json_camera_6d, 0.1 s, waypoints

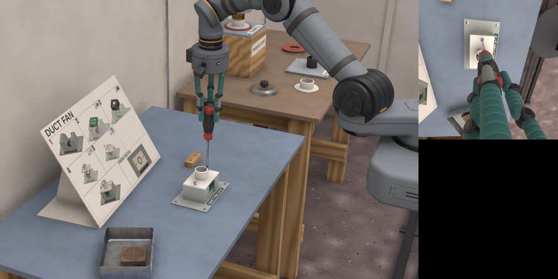R 0 -69 1755, -2 89 46, 91 -17 37, 31. Base. Camera 1792, 2 -89 -45
{"arm": {"position": [0.000, -0.069, 1.755], "rotation": [-0.409, -0.424, 0.808, 0.912, -0.172, 0.371], "gripper": 0.031}, "base": [0.000, 0.000, 0.000]}

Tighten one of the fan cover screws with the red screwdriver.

{"arm": {"position": [0.002, -0.070, 1.758], "rotation": [-0.910, -0.204, 0.362, 0.415, -0.406, 0.814], "gripper": 0.000}, "base": [0.000, 0.001, 0.000]}
